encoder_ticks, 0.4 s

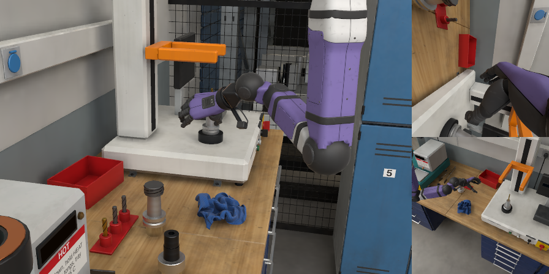R joints -31 -12 124 -45 -48 -45, 288 338 253, 72 26 -65, -35 94 0, 86, tips 15 -3 122, 21 97 121, 4 98 123, -12 98 120, -28 97 101. Torso joints 527. Base. Camera -974 25 662, 92 21 -33, 23 -97 2
1693,1911,3455,1533,1502,1533,86,15,-3,122,21,97,121,4,98,123,-12,98,120,-28,97,101,527,0,0,2048

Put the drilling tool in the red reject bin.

1692,1911,3453,1537,1504,1529,86,15,-3,122,21,97,121,4,98,123,-12,98,120,-28,97,101,484,0,0,2048
